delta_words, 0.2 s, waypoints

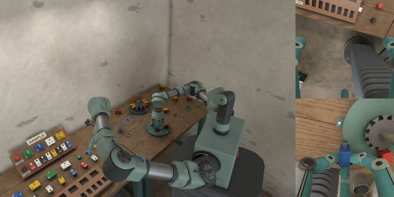R 49 1056 1233, 0 100 0, 88 0 47, 18, tips 0 -19 147, 14 10 146, -13 9 146. L -213 779 773, 0 100 0, -4 0 100, 142, tips 0 82 147, 71 -41 147, -71 -41 147. Base. Camera 1159, -1 55 84, 100 2 0

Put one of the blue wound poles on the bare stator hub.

R right 22 away 23 cw 30 close 15t500511495i487490492m510495495 L right 0
